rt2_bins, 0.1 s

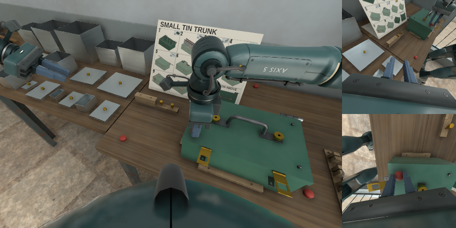R 365 -69 938, -1 0 -100, 99 -13 -1, 22. L 538 352 998, 8 -82 -57, -100 -9 0, 24. Base. Head 0 48. Camera 108 0 1285, 67 0 -74, 0 -100 0

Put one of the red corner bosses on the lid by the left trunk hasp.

0 129 129 126 128 128 128 255 128 128 128 128 128 128 200 128 128 128 128 128
